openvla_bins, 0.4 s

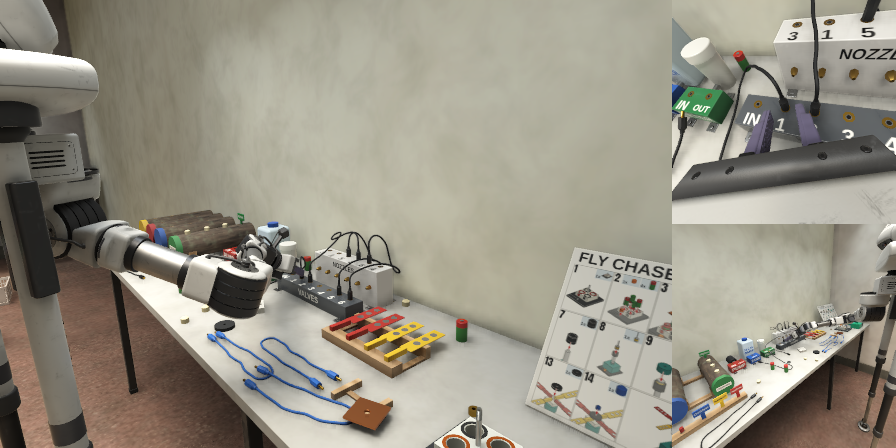R -126 146 1333, 44 35 83, 87 7 -49, 32. Base. Camera 504, -4 -97 -22

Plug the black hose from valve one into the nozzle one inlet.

107 117 118 83 135 159 74 128 128 128
